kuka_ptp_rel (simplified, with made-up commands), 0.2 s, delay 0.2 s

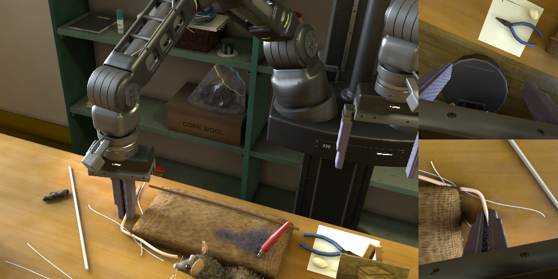R joints 24 33 0 74 -20 66 160, 544 -462 912, 0 0 -100, 5 -100 0, 5. L joints -48 29 -17 90 -9 73 35, 462 -22 1041, 0 0 -100, 0 -100 0, 110. Torso joints 538. Camera 1168 -187 1526, -82 -15 -56, -20 98 3

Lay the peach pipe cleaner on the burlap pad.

R: PTP_REL {A1 -0.65, A2 0.38, A3 0.00, A4 -3.25, A5 0.30, A6 2.90, A7 -0.39}
R: GRIP(0.4)
L: PTP_REL {A1 -0.03, A2 -0.07, A3 0.00, A4 0.09, A5 -0.02, A6 -0.03, A7 0.02}
